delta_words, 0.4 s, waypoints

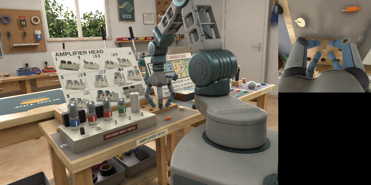R 84 269 939, 0 100 0, -100 0 6, 44, tips 0 -31 158, 31 0 157, 0 32 157, -31 0 158. Base. Camera 306, -1 22 98, 100 7 0

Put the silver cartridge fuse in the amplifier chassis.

R right 0 tipaway 0 close 10t500506500i496500500m500496500r505500500 B500500500
